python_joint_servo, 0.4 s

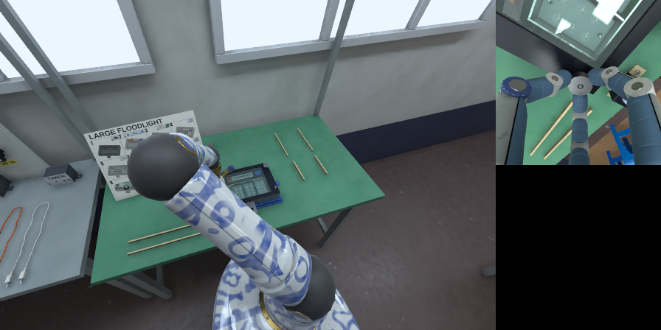R joints -53 44 -44 117 50 39 154, 453 124 884, 2 1 -100, -100 -2 -2, 21, tips 0 -17 146, 17 10 147, -15 11 146. Torso joints 585. Base. Camera 14 128 1605, 61 -19 -77, -29 -96 0
arm.servo_j([-0.927, 0.768, -0.768, 2.042, 0.880, 0.675, 2.695])
arm.gripper.move(0.021)
arm.move_thumb(0.000, -0.017, 0.146)
arm.move_index(0.017, 0.010, 0.147)
arm.move_middle(-0.015, 0.011, 0.146)
torso.move(0.585)
base.move(0.000, 0.000, 0.000)

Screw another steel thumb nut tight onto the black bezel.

arm.servo_j([-0.910, 0.758, -0.748, 2.038, 0.854, 0.667, 2.350])
arm.gripper.move(0.025)
arm.move_thumb(0.000, -0.020, 0.145)
arm.move_index(0.019, 0.012, 0.147)
arm.move_middle(-0.017, 0.012, 0.146)
torso.move(0.586)
